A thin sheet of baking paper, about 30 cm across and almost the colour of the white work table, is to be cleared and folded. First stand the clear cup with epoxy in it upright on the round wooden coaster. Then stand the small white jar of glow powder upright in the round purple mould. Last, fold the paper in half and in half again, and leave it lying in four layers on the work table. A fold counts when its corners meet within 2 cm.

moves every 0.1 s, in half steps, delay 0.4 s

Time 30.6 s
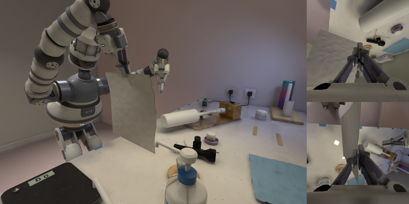C513 R471507388522588542553453570001e405493383 L508530434493582443599500488000e491510526

R538522551501498498500
R540544550507498494500
R534566544514500490500
R524576530519502486500e464546421
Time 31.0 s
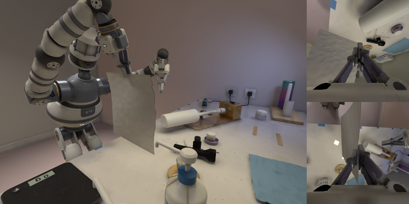C513 R472508389522588542554453570001e405493384 L508530434493582443599500488000e491510526

R514576519522500483500
R507570510525500480500
R502564506531500478500
R498560501532500476500
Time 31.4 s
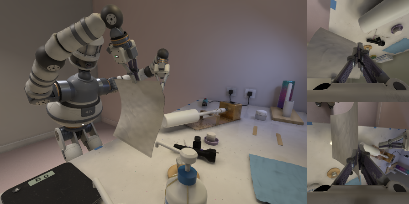C513 R480516399524585546551449569001e405496380 L508530434493582443599500488000e491510526

R497560497532500476500
R496562495532500474500
R496560493532500476500
R493560490532500476500e460598470
